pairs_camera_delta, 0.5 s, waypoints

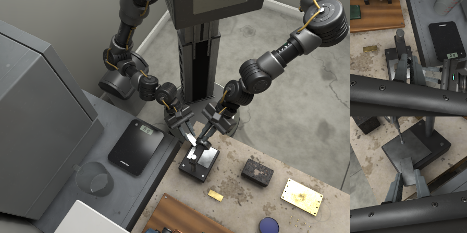R 61 81 1198, 46 82 34, -81 54 -22, 24. L 103 72 1019, -47 71 53, -62 -69 37, 8. Camera 1180, -5 -44 -90

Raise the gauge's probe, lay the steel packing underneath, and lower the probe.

R: position x=+15 y=+21 z=-5 rotation rx=-0.1 ry=+0.1 rz=+0.0 grip=-11 | L: position x=-1 y=-1 z=+0 rotation rx=-0.1 ry=+0.0 rz=+0.1 grip=-8
